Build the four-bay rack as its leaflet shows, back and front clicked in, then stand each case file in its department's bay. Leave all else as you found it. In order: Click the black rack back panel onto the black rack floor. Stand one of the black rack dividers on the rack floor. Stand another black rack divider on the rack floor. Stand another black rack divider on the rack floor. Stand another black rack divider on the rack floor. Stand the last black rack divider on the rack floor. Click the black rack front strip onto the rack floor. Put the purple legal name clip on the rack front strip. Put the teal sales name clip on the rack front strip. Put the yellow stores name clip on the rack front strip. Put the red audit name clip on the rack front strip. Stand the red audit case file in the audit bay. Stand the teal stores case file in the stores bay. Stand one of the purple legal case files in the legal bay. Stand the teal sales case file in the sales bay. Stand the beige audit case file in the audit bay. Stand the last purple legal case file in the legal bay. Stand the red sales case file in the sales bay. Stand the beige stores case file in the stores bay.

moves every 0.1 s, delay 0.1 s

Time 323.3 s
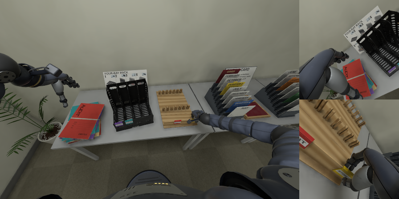C549 R595683353525597502490500600024t514527625i524566626m506566626r490540566l479539560e621584277 L414578326500600500509500400096t515512623i521394624m504394625r488393622l472396602e368572253 E494549

Ri500494500m500494500
Rt500506500i500494500m500494500
Rt500506500i500494500m500494500
Ri500494500m500494500
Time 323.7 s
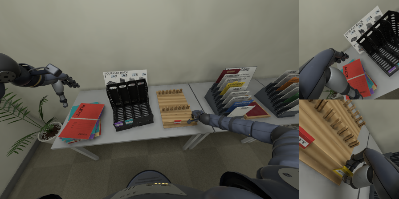C549 R595683353525597502490500600010t515534625i524560626m506560626r490540566l479539560e621584277 L414578326500600500509500400096t515512623i521394624m504394625r488393622l472396602e368572253 E494549

Rt500501499i500494499m500494499
Rt500505498i499498499m500497498
Rt501511496i499496498m500496497r500500499l500500499
Rt501517495i498495498m500495497r500500497l500500497
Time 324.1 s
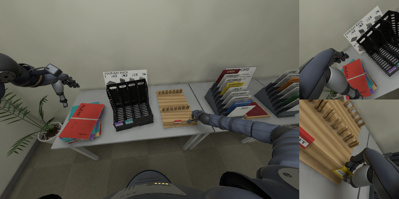C549 R595682353525597503490500600005t515535625i524555626m506555626r490540566l479539560e621584277 L414578326500600500509500400096t515512623i521394624m504394625r488393622l472396602e368572253 E494549

Rt501518494i498493497m499493496
Rr500500497l501500497
Rr500500497l501501497
hold
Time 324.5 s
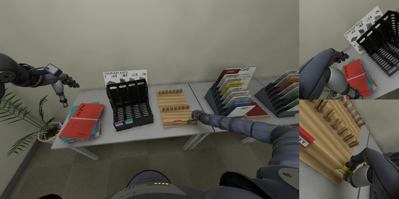C549 R595683353525597502490500600003t515537625i523556625m506556625r490540563l479539557e621584277 L414578326500600500509500400096t515512623i521394624m504394625r488393622l472396602e368572253 E494549

Rr500500497l500500498
Rr500500497l500500498
hold
R500498500
R500488500r499501498l500501498
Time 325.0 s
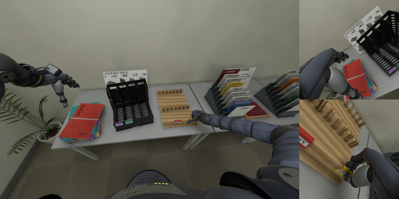C549 R595683353525597502490500600003t515537625i523556625m506556625r491540559l479540553e621584277 L414578326500600500509500400096t515512623i521394624m504394625r488393622l472396602e368572253 E494549

R500478500
R499473500
R495472500500500501500
R483475501t502516495r500502499l500501499
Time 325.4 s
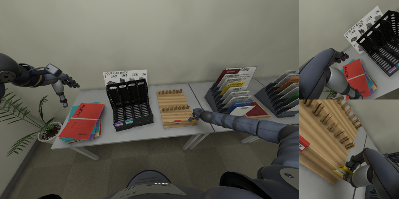C549 R595675353525597503490500600003t515537625i523556625m506556625r490541557l479541551e624580275 L414578326500600500509500400096t515512623i521394624m504394625r488393622l472396602e368572253 E494549

R471479501
R463484500500499500500e494500511
R460487500500497500500
R454491499500495500500
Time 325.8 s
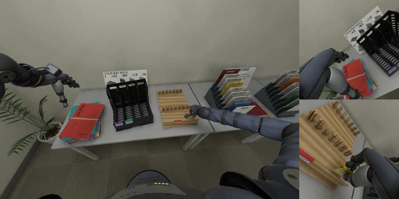C549 R584665354524597503490499599003t515538625i523556625m506556625r490543556l478542551e624577277 L414578326500600500509500400096t515512623i521394624m504394625r488393622l472396602e368572253 E494549

R450494498501494500500
R447495498501494500500
R446495498501494500500e478512520
R446494498501494500500e475512521
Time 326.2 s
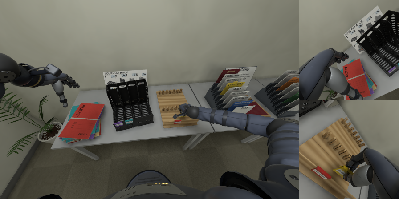C549 R562662353524597506482498598003t515538625i523556625m506556625r490543556l478542551e617582284 L414577326500600500509500400096t515512623i521394624m504394625r488393622l472396602e368572253 E494549

R447494498501494500500e473512521
R447494498501495500500e470513521
R447494497500497500500e467513520
R447495496e463513519
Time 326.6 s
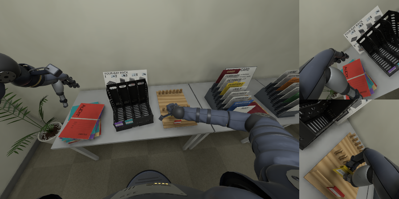C549 R539659353523597510473497596003t515538625i523556625m506556625r490543556l478542551e605588293 L414578326500600500509500400096t515512623i521394624m504394625r488393622l472396602e368572253 E494549

R447494495e460512519
R446494495e457512517
R447494495499501500500e455511515
R447494494e453508513
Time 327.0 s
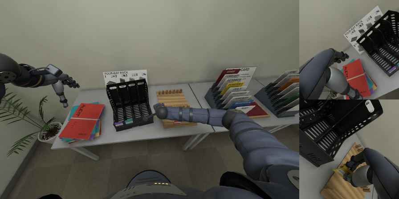C549 R515657351523597509472497596003t515538625i523556625m506556625r490543556l478542551e588593302 L414578326500600500509500400096t515512623i521394624m504394625r488393622l472396602e368572253 E494549

R447494495e452506511
R449495495499501500500e452505508
R453496495e454504505
R462501495e463503501
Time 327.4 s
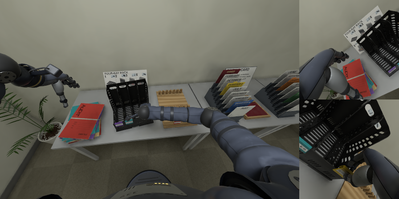C549 R492655349523597507474499597003t515538625i523556625m506556625r490543556l478542551e567596307 L414578326500600500509500400096t515512623i521394624m504394625r488393622l472396602e368572253 E494549

R473506496
R487505498
R496501499
R500500500
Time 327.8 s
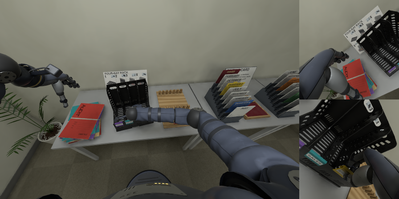C549 R480656347524597507474500597003t515538625i523556625m506556625r490543556l478542551e555598307 L414578326500600500509500400096t515512623i521394624m504394625r488393622l472396602e368572253 E494549

hold
hold
hold
R500505500
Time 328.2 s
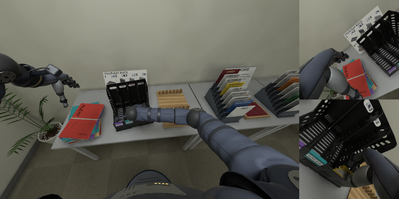C549 R480656347523597507474499597003t515538625i523556625m506556625r490543556l478542551e554598307 L414578326500600500509500400096t515512623i521394624m504394625r488393622l472396602e368572253 E494549

R500511501
R500514500
R500514500
R500513501
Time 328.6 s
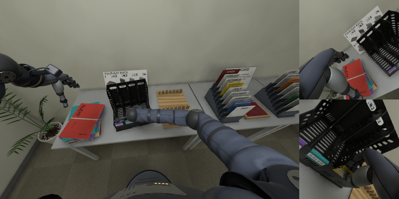C549 R480660348523597507474499597003t515538625i523556625m506556625r490543556l478542551e554599305 L414578326500600500509500400096t515512623i521394624m504394625r488393622l472396602e368572253 E494549

R500511503
R499508505
R499506506t501516494m500493497
R499506504
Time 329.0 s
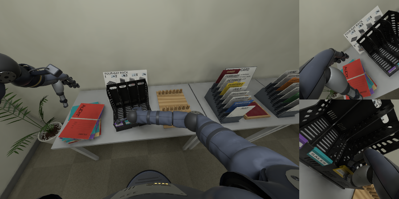C549 R479665349523597507474499597003t515538625i523556625m506556625r490543556l478542551e552601304 L414578326500600500509500400096t515512623i521394624m504394625r488393622l472396602e368572253 E494549

R499508501
R500510500
R501512501
R500512501
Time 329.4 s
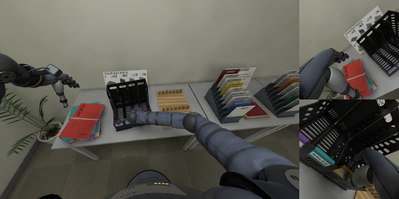C549 R479669350523597507474499597003t515538625i523556625m506556626r490543556l478542551e551602304 L414578326500600500509500400096t515512623i521394624m504394625r488393622l472396602e368572253 E494549

R500511500
R500507500
hold
hold
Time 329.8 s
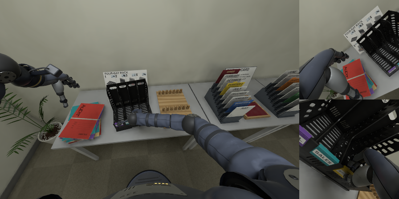C549 R479672350523597507474499597003t514537625i523556625m506556625r490543556l478542551e550604302 L414578326500600500509500400096t515512623i521394624m504394625r488393622l472396602e368572253 E494549

hold
R500500501500500500500
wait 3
R500500500
hold
hold
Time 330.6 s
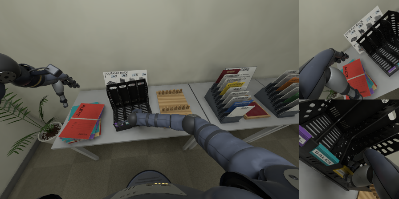C549 R479672350523597507474499597003t514537625i523556625m506556625r490543556l478542551e550604302 L414578326500600500509500400096t515512623i521394624m504394625r488393622l472396602e368572253 E494549

hold
Rt502515495i499493498
Rt501507498i500497499m500497499
Rt500499500i500500499m500501500
Rt500498500i500502500m500502500
Rt500497500i499503500m500503500
Rt500497500i500504500m500504500
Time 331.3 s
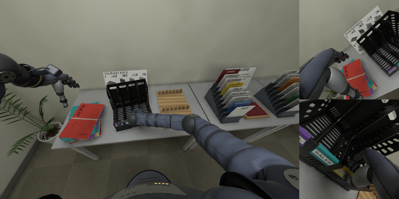C549 R479672350523597507474499597007t514535625i524557625m506557626r490543556l478542551e550604302 L414578326500600500509500400096t515512623i521394624m504394625r488393622l472396602e368572253 E494549

Rt500492500i500508500m500508500r500499502l500499502
Rt500494500i500506500r500499504l500499503
Rr500497505l501498506
Rr500499506l500499503
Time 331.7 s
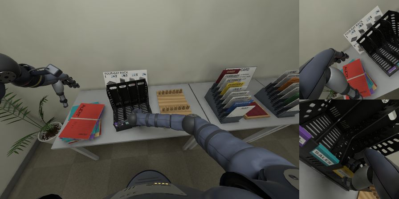C549 R479672350523597507474499597021t514528625i523564625m506565626r490542559l478541553e550604302 L414578326500600500509500400096t515512623i521394624m504394625r488393622l472396602e368572253 E494549

Rr500500504
R500501500r500500504l500500502
R500502500r500500502
R501502500499500500500r500500502
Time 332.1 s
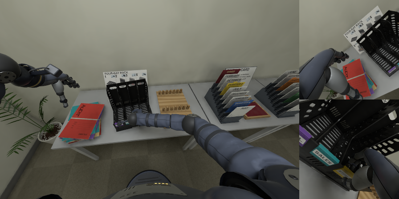C549 R479673350523597507474499597022t514528625i523565625m506566626r490540564l478540556e550604302 L414578326500600500509500400096t515512623i521394624m504394625r488393622l472396602e368572253 E494549

Rl500500502
R500492500r500500501
R500480500
R501471500l501500501
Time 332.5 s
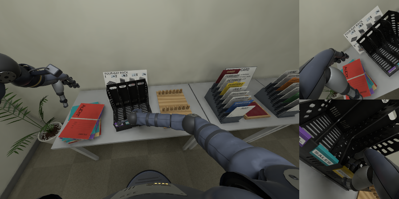C549 R479670350523597506474500597022t514528625i523565625m506566626r490541566l478540559e550603302 L414578326500600500509500400096t515512623i521394624m504394625r488393622l472396602e368572253 E494549

R502468500
R511474501500498500500t501499500i501502501m500501500l501499501
R524486501500496500500i501502501e529491506
R534495501500496500500i500501500e537493503
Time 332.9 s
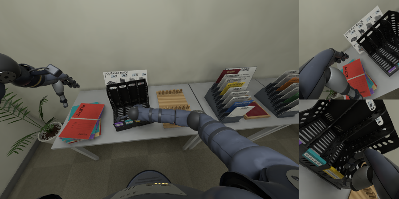C549 R483659350523597507472499596023t515527625i524566626m506566626r490540566l479539560e556600305 L414578326500600500509500400096t515512623i521394624m504394625r488393622l472396602e368572253 E494549

R537499501499496500500e539495499
R540503501499498502500e542497494
R544506501498502505500e545498490
R552508500497505507500e550497485
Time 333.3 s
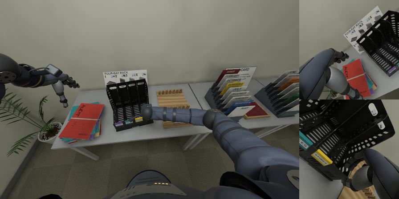C549 R499659350520598507468499595024t515527625i523566625m506567626r490540566l479539560e572598305 L414578326500600500509500400096t515512623i521394624m504394625r488393622l472396602e368572253 E494549

R559509501497506508500e555494480
R561510501497506508500e553491476
R560510501497506508500e549489474
R559509500498506508500e546486473
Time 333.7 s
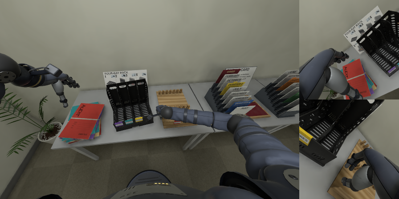C549 R524663350509600502477500597024t515527625i523566625m506567626r490540566l479539560e595595296 L414578326500600500509500400096t515512623i521394624m504394625r488393622l472396602e367572253 E494549

R560509500498506509500e543483472
R559509501498506509500
R555510501498506507500
R541513500499505505500
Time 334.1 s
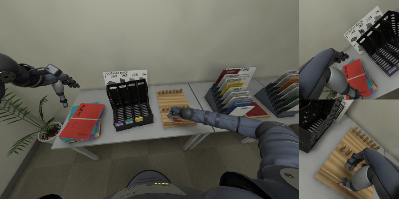C549 R549667350496600499486501599024t515527625i523566625m506567626r490540566l479539560e614588284 L414578326500600500509500400096t515512623i521394624m504394625r488393622l472396602e368572253 E494549

R524519500499503503500
R510516500
R503507500500500501500
R500501500
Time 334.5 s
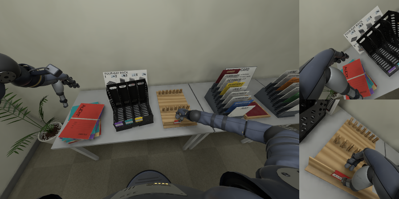C549 R559673350492600498489502599024t515527625i523566625m506567626r490540566l479539560e618587279 L414578326500600500509500400096t515512623i521394624m504394625r488393622l472396602e368572253 E494549

hold
hold
R500504500
R500510500
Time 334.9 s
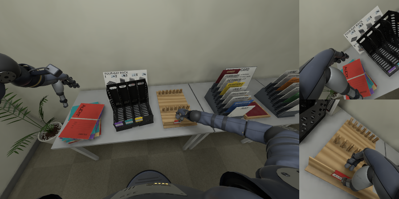C549 R559674350491600498489501599024t515527625i523566625m506567626r490540566l479539560e618587279 L414578326500600500509500400096t515512623i521394624m504394625r488393622l472396602e368572253 E494549

R500513499
R500513499
R500513499
R500513499501501499500
